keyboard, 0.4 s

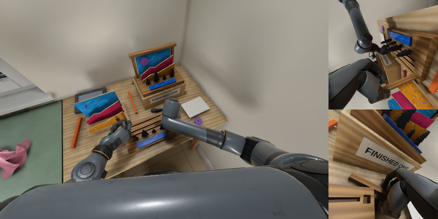R 38 632 394, 5 100 0, 11 -1 99, 2, tips 17 32 106, 25 57 108, 6 44 71, -13 40 63. L -202 494 229, -38 40 84, -91 1 -41, 25, tips 17 -26 124, 25 -67 124, 6 -67 124, -13 -40 66. Base. Head -4 57. Camera 637, 0 84 54, 100 0 0

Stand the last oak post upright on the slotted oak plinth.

R> r56 w3 x2 middle 0 0 -3 ring 0 1 -3
